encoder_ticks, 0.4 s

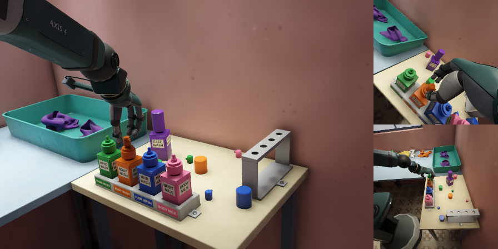R joints -24 3 115 25 16, 510 230 956, -5 16 -99, 98 20 -2, 35, tips 15 21 124, 24 72 125, 7 72 125. Torso joints 469. Base. Camera 7 -395 1269, 71 61 -35, 63 -78 -7
1770,2080,3351,2338,2229,35,15,21,124,24,72,125,7,72,125,469,0,0,2048

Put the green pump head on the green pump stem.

1799,2156,3213,2394,2088,35,15,22,124,24,72,125,7,71,125,469,0,0,2048
